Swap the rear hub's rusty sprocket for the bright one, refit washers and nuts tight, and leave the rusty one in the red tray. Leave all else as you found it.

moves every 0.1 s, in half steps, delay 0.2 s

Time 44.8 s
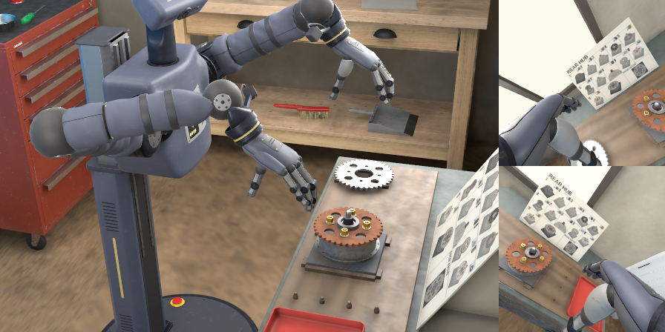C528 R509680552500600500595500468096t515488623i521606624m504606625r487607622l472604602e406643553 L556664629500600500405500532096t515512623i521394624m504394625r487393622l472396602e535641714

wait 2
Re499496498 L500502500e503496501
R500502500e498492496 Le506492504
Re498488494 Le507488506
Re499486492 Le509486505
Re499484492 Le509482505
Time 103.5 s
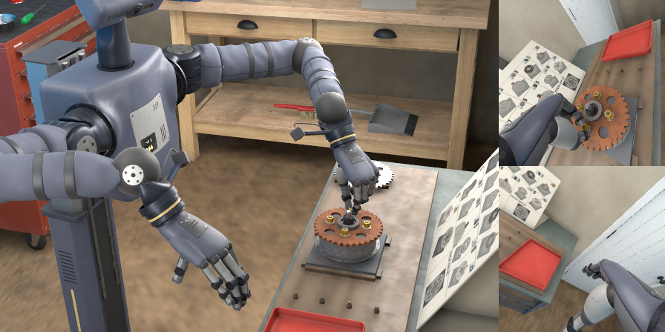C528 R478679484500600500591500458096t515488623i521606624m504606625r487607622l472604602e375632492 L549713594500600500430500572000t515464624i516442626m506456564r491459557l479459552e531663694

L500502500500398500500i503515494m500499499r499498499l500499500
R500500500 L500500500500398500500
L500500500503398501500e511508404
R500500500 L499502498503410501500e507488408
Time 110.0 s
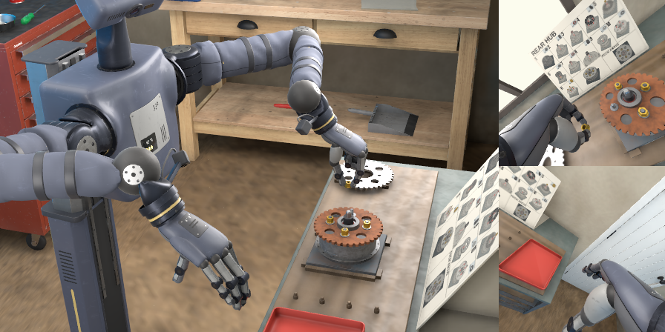C528 R478679485500600500591500458096t515488623i521606624m504606625r487607622l472604602e375632492 L549711616500600500405500531002t515465624i517442626m507455563r490457556l478458551e525659707

L500578522500522500500
L501564513500514500500
L500544504
L500526500498502501500
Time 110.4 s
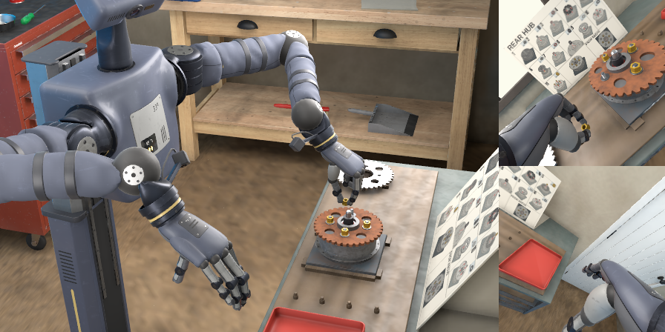C528 R478679485500600500591500458096t515488623i521606624m504606625r487607622l472604602e375632493 L549728622500600501413500549002t516465624i517442626m507455563r490457556l478458551e521665714

L500514500
hold
hold
hold
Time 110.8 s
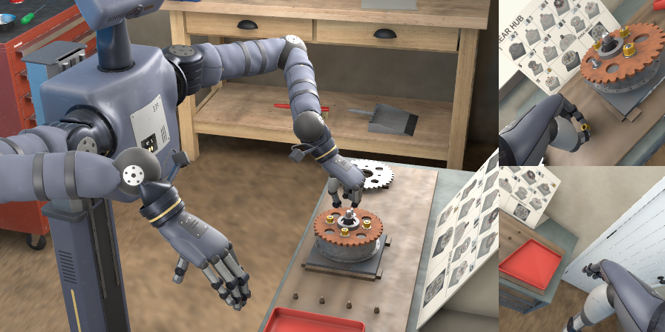C528 R478679484500600500591500458096t515488623i521606624m504606625r487607622l472604602e375632493 L549734622500600500414500550002t516465624i517442626m507455563r490457556l478458551e520666714

hold
Lt501494498i501507498
Lt500499500i500500501
Lt500502500i500498500
Lt500502500i500497500
L502498499t500503499i500496499
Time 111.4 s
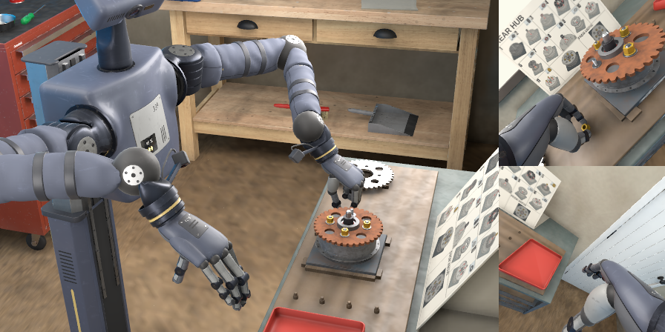C528 R478679485500600500591500458096t515488623i521606624m504606625r487607622l472604602e375632492 L549733622500600500413500550004t516467624i517441626m507455563r490457556l478458551e520666714

L502490499t500503500
L499470498500502500500t500502500i499496500m500500502r500501501l500501501
L498450496500506500500m500501505r500501502l501503503
L498430486500510500500m500500506r500502506l501502505e504466498
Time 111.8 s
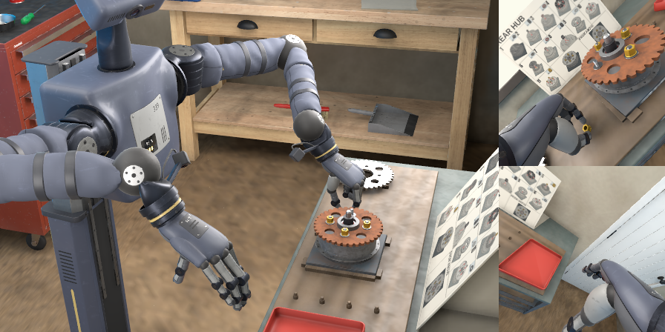C528 R478680484500600500591500458096t515488623i521606624m504606625r487607622l472604602e375632492 L549731622500600500414500551009t516470624i517437625m507455563r490457556l478458551e520665714

L495418474500516500500t499501500i499500500m500501504r500501504l501501503
L494414461502520499500m500502505r501503504l500499504
L492420451500524500500r500501505l500501504
L491436437500524500500m499501504
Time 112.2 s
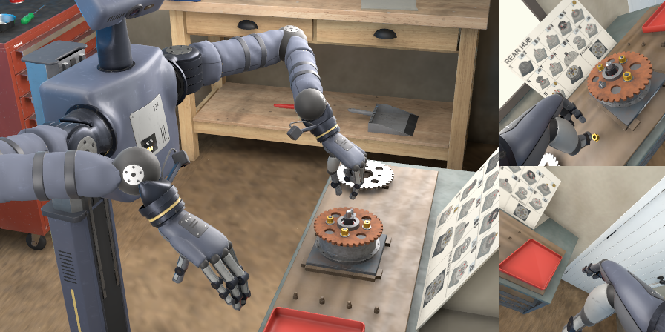C528 R478680484500600500591500458096t515488623i521606624m504606625r487607622l472604602e375632492 L548712616501600500421500561009t515470624i515436626m507457570r490460562l478460556e522658712

L490454426500524500500r500499503l501501503
L489474413500524500500e534480427
L488488405500526500500m500499501r500500501
L485496404500524500500m500499501
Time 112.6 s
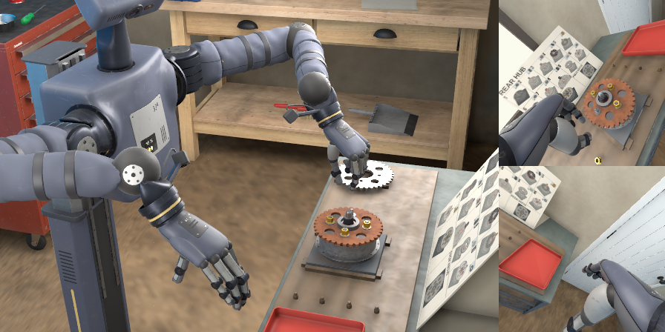C528 R478679485500600500591500458096t515488623i521606624m504606625r487607622l472604602e375632492 L546703601500600500432500573009t515471624i515436626m506458573r490460566l479461560e528654700

L487500408498522501500
L489506418498518501500
R500498500 L490514435500514500500
L493526457499508498500e506506458
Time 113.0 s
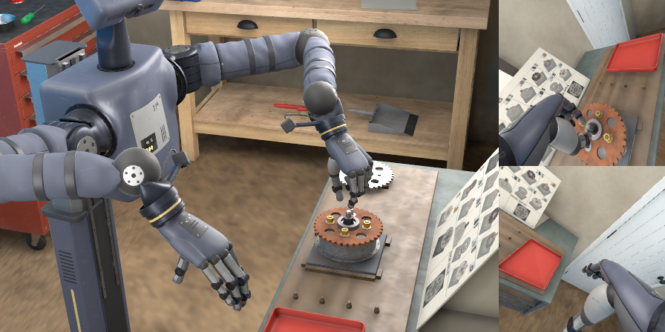C528 R478680484500600500591500458096t515488623i521606624m504606625r487607622l472604602e375632492 L543704581500600501445499584010t515471624i515436626m506457574r490460566l479461560e534654683

L497534477499504498500
L499532492
L500526500498502501500
L501518502
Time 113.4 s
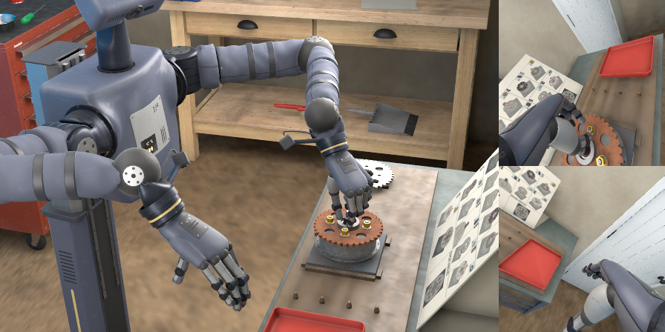C528 R478679484500600500591500458096t515488623i521606624m504606625r487607622l472604602e375632493 L542710575500600501449500586010t515471624i515436626m506457574r490460566l479461560e535656676

L501510502
L500506500
hold
hold
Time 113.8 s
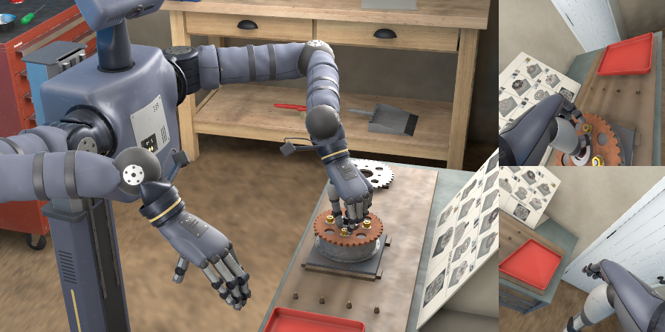C528 R478679484500600500591500458096t515488623i521606624m504606625r487607622l472604602e375632493 L542713575500600500450500586010t515471624i515436626m506457574r490460566l479461560e535658677

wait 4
L500502500500498500500t500496501i500506500
L502504499
Lt500496500i501506500
L500502500500494500500t500494500
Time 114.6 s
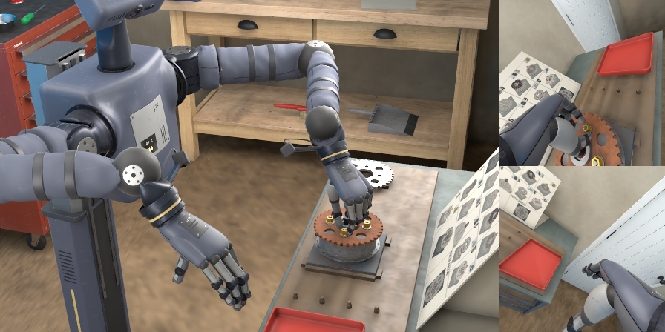C528 R478679484500600500591500458096t515488623i521606624m504606625r487607622l472604602e375632493 L542713575500600500449500586007t515469625i515438626m506457574r490460566l479461560e535658676

L498500501500472500500t500494500i500501500
L498500501500448500500t501495498i501506498l500500499
L500502500500422500500t501491496i502513495m500500497r500500497l500500498
L500502500500402500500t502487495i503517494l501500497e501496426
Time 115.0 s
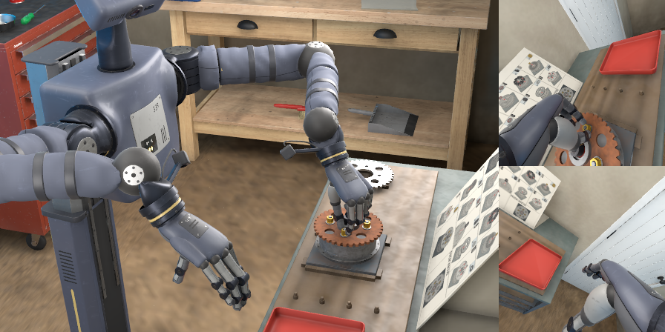C528 R478679484500600500591500458096t515488623i521606624m504606625r487607622l472604602e375632493 L542713575500600500433500574002t514465625i516440626m506457574r490460566l479461560e535659674

L500500500502394499500m500500497r500500497
L500498500502392499500t503487496m500500497r500500497l501499497
R501500502 L498500501502392499500i501514495m500500497r500500497e485508402
R501500502e503492501 L497502499502392499500m500500497r500500497l500500498e478474401
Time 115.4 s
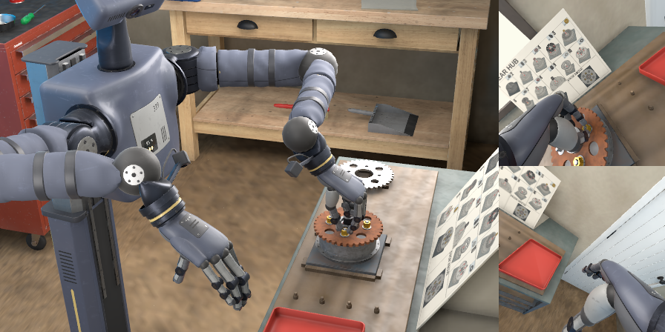C528 R478679484500600500591500458096t515488623i521606624m504606625r487607622l472604602e375632492 L543713575500600499400500507000t514465624i517443626m506456570r490460563l479461557e534660656

Re500506500 L497502499502392499500t504486496m500500497r500500497l500500498e472444403
R497500499 L498500501503396501500e466442410
L498498501503412501500m500500497r500499497l500499498e467448432
L500500500500432500500e471460447
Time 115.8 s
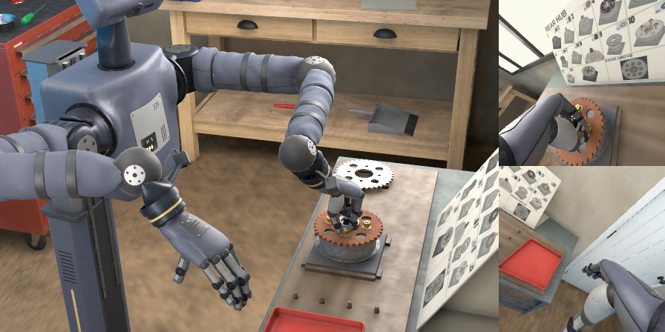C528 R478680485500600500591500458096t515488623i521606624m504606625r487607622l472604602e375632492 L543714575500600500420500441001t514465624i516443626m506456567r490460559l479460554e529651636

L500500500500462500500m500500497l500499498
L500500500500488500500
L500500500m500499498r500499499l500499499
hold
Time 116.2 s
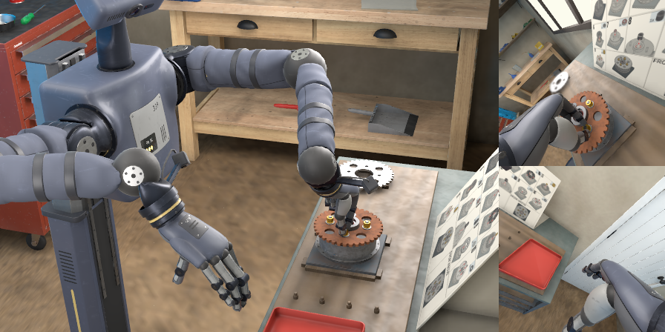C528 R478680484500600500591500458096t515488623i521606624m504606625r487607622l472604602e375632492 L543713575500600500451500413001t515465624i516442626m506456564r490459557l478459552e525646629

Lt503490497i502511496
L500498500t501497499i501504499m500501500
L500494500500504500500t500501500i500499500m500501501r500501501l500501500
L500494500500524500500t500502500i500498500
L500496500500550500500t500503500i499497500
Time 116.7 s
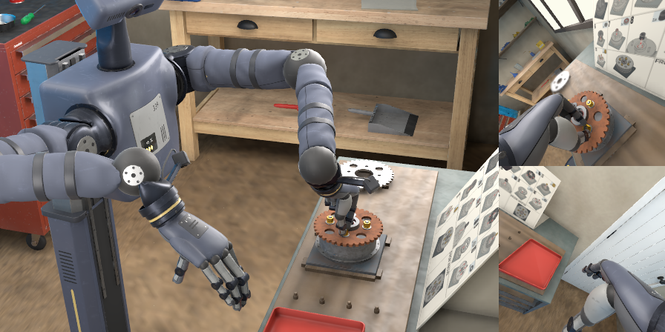C528 R478680484500600500591500458096t515488623i521606624m504606625r487607622l472604602e375632492 L543713575500600500450500414002t515466624i516441626m506456563r490459557l478459551e525646629

L500500500500574500500t500505500i499496500e513470542
L500500500500592500500i499496500m500502503r500500502l501501503
L501500502500600500500m500501507r499499505
R501498502 L502500504500600500500r499500505l501501506e520478578
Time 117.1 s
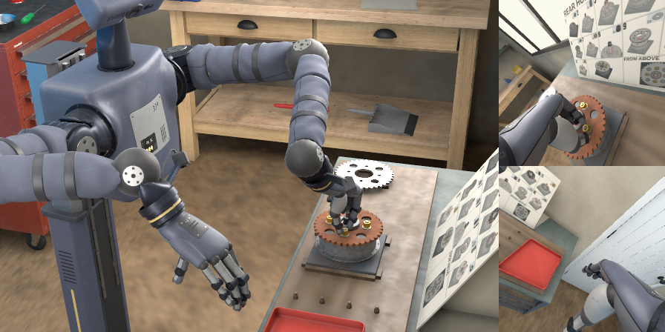C528 R478680484500600500591500458096t515488623i521606624m504606625r487607622l472604602e375633492 L543713574500600500413500450008t515470624i515437626m506457564r491460558l478460552e528641638

L499500503500600500500r500500503
R501500502 L498498501498600501500m500500502r500500502e515488591
L500498500499600503500m500500502r500500502l500500502
L500500500500598500500m500500502r500500502l500500502e508502586
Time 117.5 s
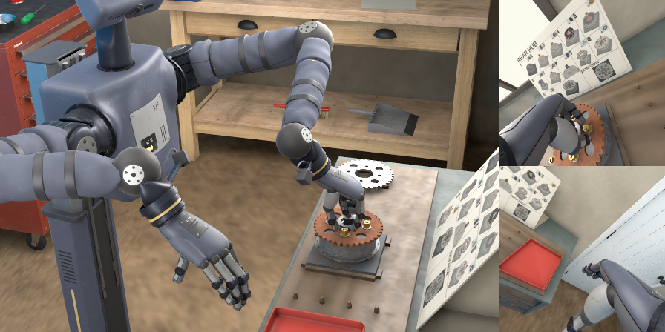C528 R478679484500600500591500458096t515488623i521606624m504606625r487607622l472604602e375632492 L542713575500600500403500524009t515471624i515435626m506457571r490459563l479461557e532637656

L501500502498586501500m500500502r500500502
L503500501498572501500m500499502r500500502
L504500498498550501500
R499500498 L502500499498530501500
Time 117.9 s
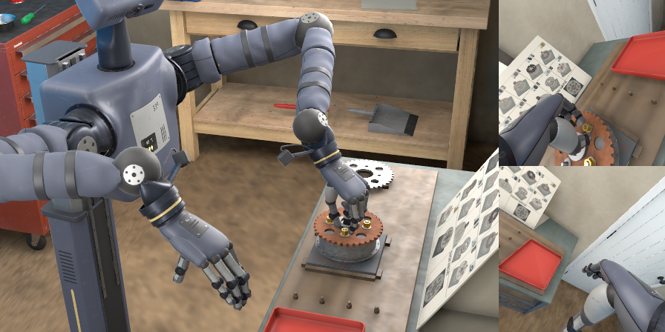C528 R478679485500600500591500458096t515488623i521606624m504606625r487607622l472604602e375632492 L542713575501600500441500581010t515471624i515435626m507457573r490459566l479461559e533638670

L502500499500514500500
hold
L500500500
hold
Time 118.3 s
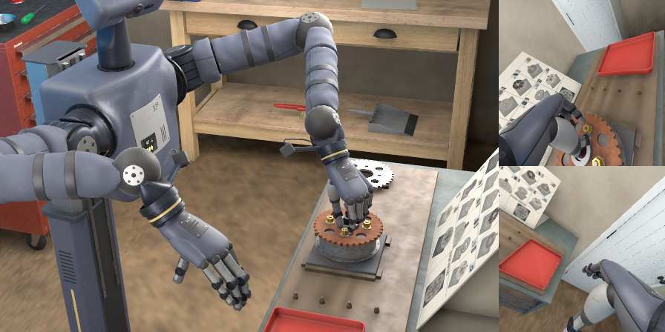C528 R478679484500600500591500458096t515488623i521606624m504606625r487607622l472604602e375632492 L543713574501600500449500586010t515471624i515435626m507457574r490459566l479461559e533639672

Lt500496500i501506499
L501504502t500495500i501507499
L500506500
L498504501t500496500i500504500
L498502501501494502500t501500500i500499500e499494498
L500502500501472502500t501495498i501505498r500500499e500494489
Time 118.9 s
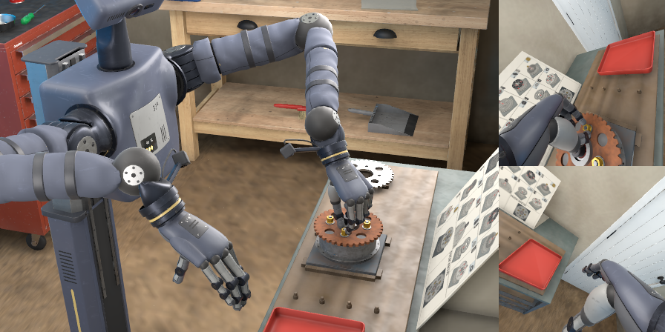C528 R478679484500600500591500458096t515488623i521606624m504606625r487607622l472604602e375632492 L543713574501600500449500586003t515467624i516441625m507457574r490459566l479461559e533639672

L500502500500448500500t501491497i502511496m500500497r500500497l500500497
L500500500500422500500t501487496i502514495l501500497e499494451
L500500500500402500500m500500497r500500497
L500500500500394500500t502488496m500500497r500500497l501499498e491498408
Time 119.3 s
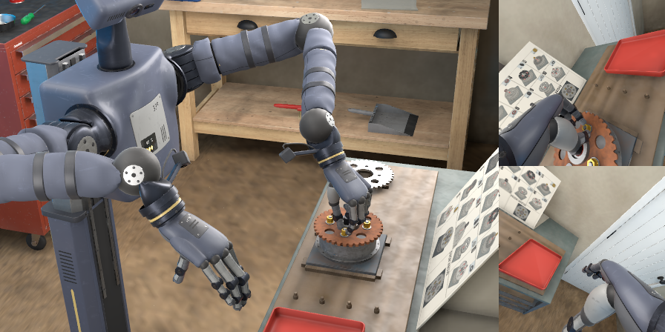C528 R478679484500600500591500458096t515488623i521606624m504606625r487607622l472604602e375632492 L543714575499600500422499562001t515465624i516442625m507456572r490460564l479461557e533638666

L500500500502392499500m500500497l501500498
R501500502 L500500500502392499500m500500497r500500497l500500498e482506406
L500500500502392499500m500500497r500500497l500500498
R500500500 L500500500502392499500
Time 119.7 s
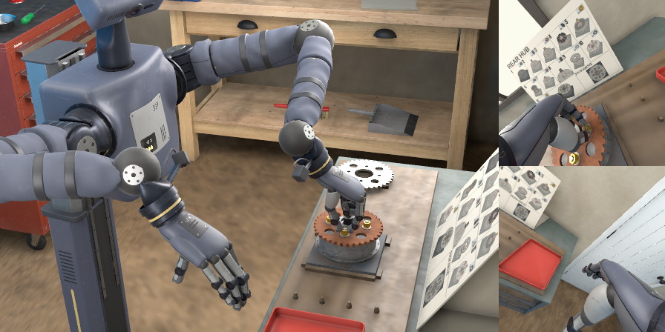C528 R478679484500600500591500458096t515488623i521606624m504606625r487607622l472604602e375632492 L543713575500600499401499487001t514465624i516442625m507456568r490460561l479461555e531639647

L500500500502396499500m500500497r500499497l500499498e477530425
L498500501501412502500
L498500501501432502500m500500497l500499498e482512458
L500500500500462500500
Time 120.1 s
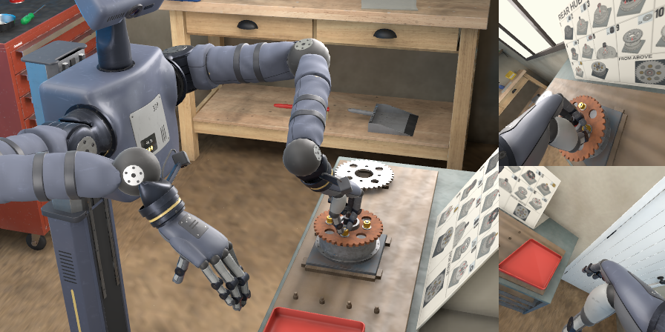C528 R478680484500600500591500458096t515488623i521606624m504606625r487607622l472604602e375632492 L543713575500600500436500423001t514465624i516442625m507456565r490459557l479460552e526645632

Lm500499498r499499499l500499499
L500500500500498500500
hold
hold
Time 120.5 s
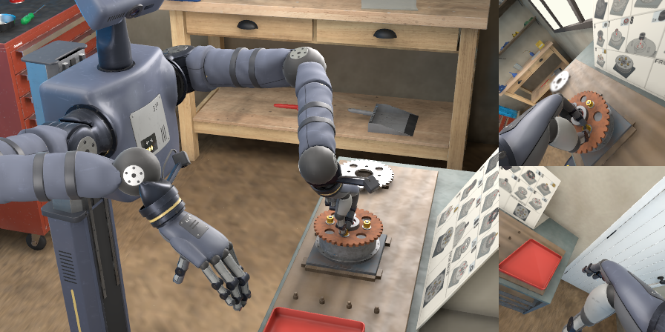C528 R478679484500600500591500458096t515488623i521606624m504606625r487607622l472604602e375632492 L543713575500600500451500413001t514465624i516442625m507455563r490458556l478459551e525645629

L500498500t502491497i502509497r500499500
L500494500500504500500t501497499i501503499
L500496500500524500500t500501500i500499500r500501500
L500498500500550500500t500503500i499498500r500501500
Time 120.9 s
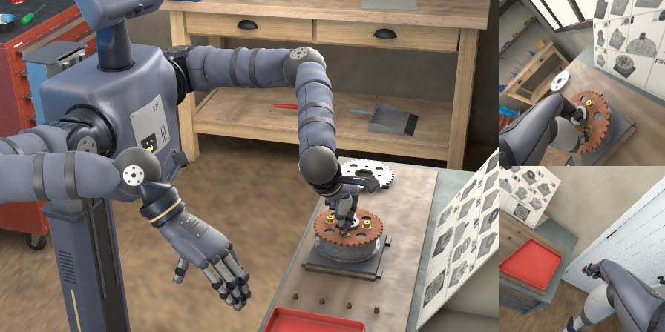C528 R478680484500600500591500458096t515488623i521606624m504606625r487607622l472604602e375632492 L543713575500600500450500414001t515465624i516442625m507455563r490458556l478458551e525645629

L500500500500574500500t500505500i499496500e513470542
L500500500500592500500
L498500501500600500500t500502500
L499500503500600500500i500499500m500500502r500501502l500501501e519478577
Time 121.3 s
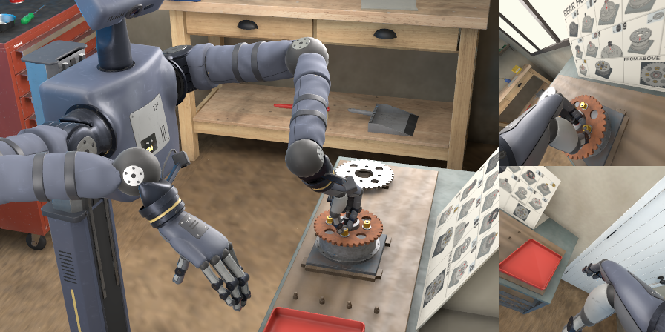C528 R478680484500600500591500458096t515488623i521606624m504606625r487607622l472604602e375632492 L543713574500600500413500450007t515468623i516439625m507455563r490459556l478458551e528640638

L501498502500600500500t500501501i499498501m500501507r500501506l501502505
L501498502498600501500m500501505l500501504e516492589
L500500500498600501500i500499500m500503505l500501503
L500500500498598501500m499502504r500500502l500500502e507502584
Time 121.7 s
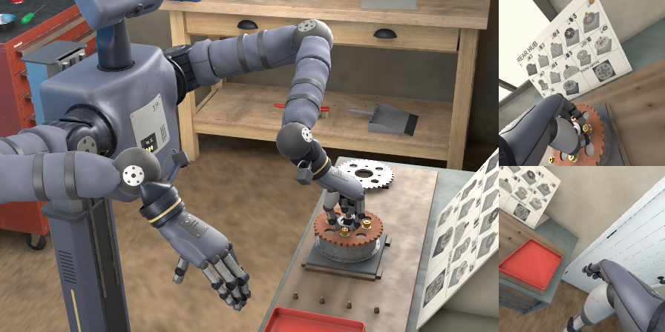C528 R478680484500600500591500458096t515488623i521606624m504606625r487607622l472604602e375632492 L543713575500600501403500524009t514470624i515436626m507456568r490460561l478460555e532636656

L501500502500588500500r500500502
L503498501500572500500i500499500r500500502l501500502
L502498499498550501500m500499502r500500502
L502500499498530501500r500500502l500500502
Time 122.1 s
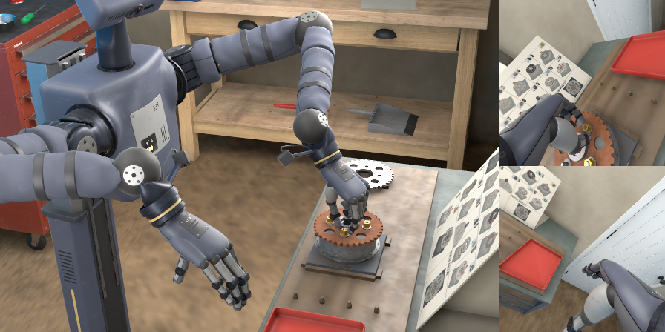C528 R478679484500600500591500458096t515488623i521606624m504606625r487607622l472604602e375633492 L542713575501600501441500581008t514470624i516436625m506458572r490460564l478460557e533637670

L502500499498514501500t501501500r500500502l500500502
Lm500499501
Lm500499501
Lm500499501
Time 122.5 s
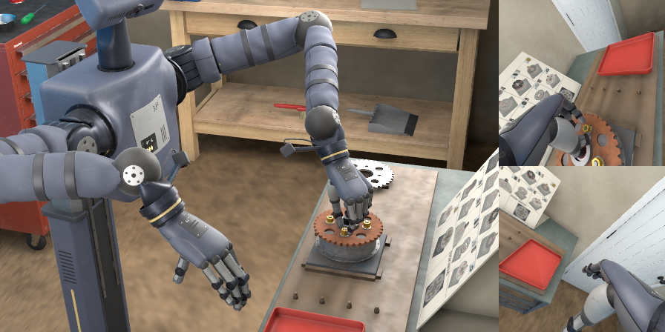C528 R478680484500600500591500458096t515488623i521606624m504606625r487607622l472604602e375632492 L543713574500600500449501586010t515471624i516436625m506457574r490460566l478460559e533638672

Lt500496500i500503500
L501504502t500495500i500504500
L501506502i500504500
Lt499495500i500505500
L500502500501494502500t500496500i501505500
L498502501501472502500t500501500i500503500e499492483
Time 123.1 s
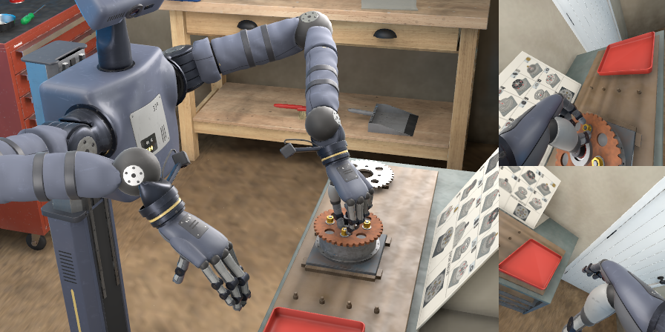C528 R478680484500600500591500458096t515488623i521606624m504606625r487607622l472604602e375632492 L543713575500600500449501586003t515466625i516440625m506456574r490460566l478460559e533639672

L498502501502446499500t501495498i501505498r500500499
L500502500502422499500t501489496i501510496m500500497r500500497l501500498
L499500498500404500500t502485495i502514494e495494426
L500500500500394500500i502513495m500500497r500500497l501500497
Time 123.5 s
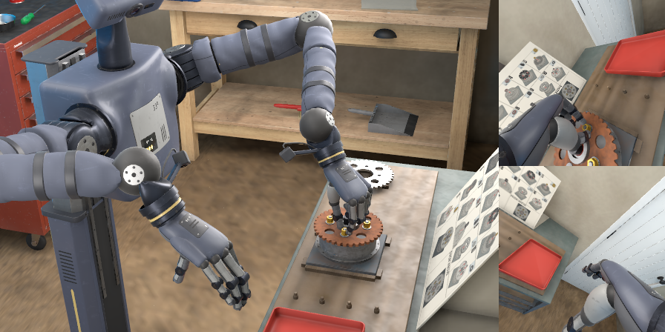C528 R478680484500600500591500458096t515488623i521606624m504606625r487607622l472604602e375632492 L543713575500600500427500568002t515466624i516441626m506456574r490460566l478460559e533638666

L500500500502392499500m500500497r500500497e485500404
L499500498502392499500m500500497l501500498
L499500498502392499500m500500497r500500497l500500498
L500500500502392499500e478524416
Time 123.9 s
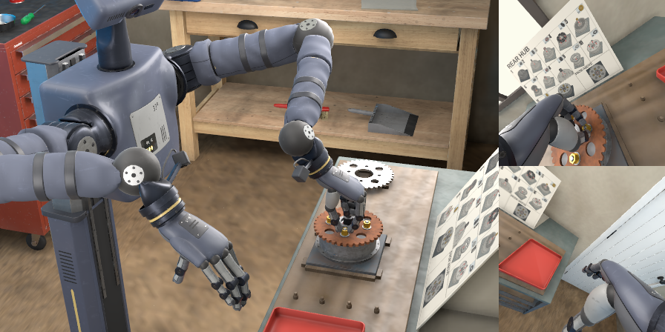C528 R478680484500600500591500458096t515488623i521606624m504606625r487607622l472604602e375632492 L543714575500600500400500497001t515465624i516442625m506456570r490460562l479460556e530638647

L500500500502394499500m500500497r500499497l500500498
L500500500500410500500
L500500500501432502500m500500497r500499497l500499498
L500500500501462502500
